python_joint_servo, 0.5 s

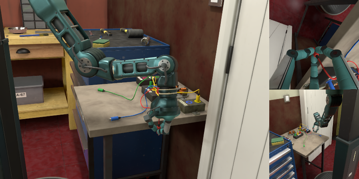R joints 22 31 71 -15 -91 -125, 511 -156 788, -7 36 -93, -18 91 37, 6, tips 0 -8 150, 10 6 152, -13 7 152. Torso joints 650. Base. Camera 338 -949 1246, 9 93 -36, 100 -9 3
arm.servo_j([0.383, 0.541, 1.234, -0.267, -1.595, -2.183])
arm.gripper.move(0.006)
arm.move_thumb(0.000, -0.008, 0.150)
arm.move_index(0.010, 0.006, 0.152)
arm.move_middle(-0.013, 0.007, 0.152)
torso.move(0.650)
base.move(0.000, 0.000, 0.000)

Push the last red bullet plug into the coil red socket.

arm.servo_j([0.377, 0.565, 1.392, -0.273, -1.775, -2.229])
arm.gripper.move(0.034)
arm.move_thumb(0.000, 0.018, 0.132)
arm.move_index(-0.027, -0.014, 0.118)
arm.move_middle(0.025, -0.014, 0.117)
